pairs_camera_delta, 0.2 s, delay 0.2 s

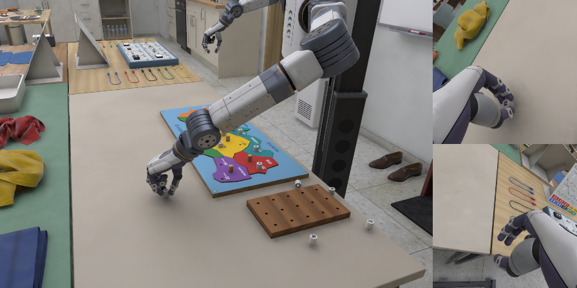R -21 -471 1752, -1 89 46, -100 0 -2, 23, tips 15 28 124, 24 66 125, 6 66 125, -10 40 66, -21 40 59. L -130 120 915, -2 89 46, 97 13 -22, 9, tips 15 -35 124, 23 -58 126, 7 -60 125, -10 -40 61, -21 -40 55. Base. Camera 549, 1 -89 -46

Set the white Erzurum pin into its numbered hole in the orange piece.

R: position x=+0 y=+0 z=+0 grip=+1 thumb thumb_x=+0 thumb_y=+0 thumb_z=+0 index index_x=+0 index_y=+0 index_z=+0 middle middle_x=+0 middle_y=+1 middle_z=+0 ring ring_x=+0 ring_y=+0 ring_z=+0 little little_x=+0 little_y=+0 little_z=+0 | L: position x=+3 y=-51 z=-1 grip=-9 thumb thumb_x=+0 thumb_y=-5 thumb_z=-2 index index_x=+0 index_y=+3 index_z=-1 middle middle_x=-1 middle_y=+4 middle_z=-2 ring ring_x=+0 ring_y=-1 ring_z=-3 little little_x=+0 little_y=+0 little_z=-3 | base forward=+0 left=+0 turn_left=+0.0
